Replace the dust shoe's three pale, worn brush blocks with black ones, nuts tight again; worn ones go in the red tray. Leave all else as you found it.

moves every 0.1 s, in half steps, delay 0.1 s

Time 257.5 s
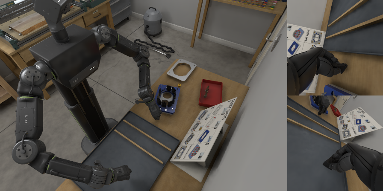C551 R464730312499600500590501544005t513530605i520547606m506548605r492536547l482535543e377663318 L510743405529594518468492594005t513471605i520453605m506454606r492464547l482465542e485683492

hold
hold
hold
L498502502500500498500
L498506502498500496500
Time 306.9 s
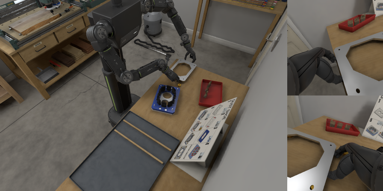C551 R549748497525591533574504432050t509508604i518571605m505571605r492533555l482533550e457699457 L585748548477591466413496549050t509492604i517429605m505429605r492466555l482467550e537657612

Rt510500501i505500501 L490500490e462542509
Lt511501501i505502501e454552509
Rt511499500 Li506502501e446562505
Rt507499500m500499500 Lt512501501e438572499
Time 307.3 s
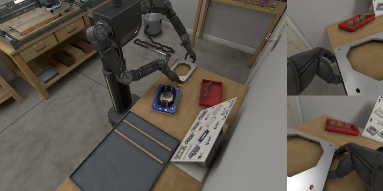C551 R549749497525591533573504432049t510509605i518571606m505571605r492533555l482533550e457699456 L586748548477591466413496549050t509491604i518429605m505429605r492466555l482467550e531663614

Rt504499500i502500500 Lt512501500i506503500e430582491
Rt503500500l500500499 Lt513502500i507503500e426588483
Ri502499500r500501499 Lt506501500i503500500m500501500e440572483
Lt503499500i502500500r500500499
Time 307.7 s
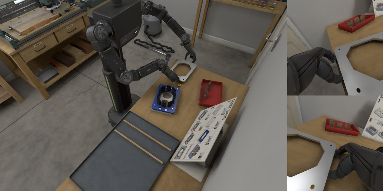C551 R549749497525591533573504432049t508509604i516572605m505570605r492533555l482533549e457699456 L586748548477591466413496549050t511492605i519429605m505429605r492466555l482467550e521675613

L490500494t502499500i501500500l500500499
hold
hold
Lt504500500
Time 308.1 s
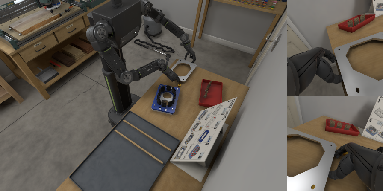C551 R549748497525591533573504432049t508510604i516572605m505570605r492534554l482533549e457700457 L585748548477591466413496549049t509491604i517428605m505430605r492466554l482467549e519677612

hold
hold
hold
hold
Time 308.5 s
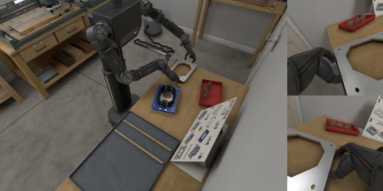C551 R549748497526591533573504432049t508510604i516572605m505570605r492534554l482533549e457700457 L585748548477591466413496548049t509490604i517428605m505430605r492466554l482467549e519677612

R502492508e508494498 L492494494
R502486508 L492488494
R502480508 L492482494
R500476508 L492478494
R500474508 L492476494
